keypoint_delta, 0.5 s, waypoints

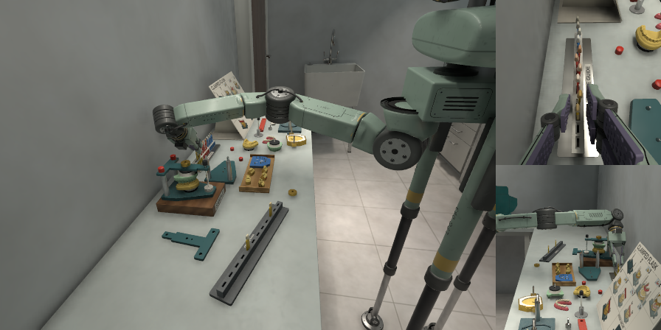R -231 415 925, 14 71 69, 98 0 -21, 20. Base. Camera 503, -3 48 88, 100 5 0

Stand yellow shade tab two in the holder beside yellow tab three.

R536386460434503482434503514 B500500500
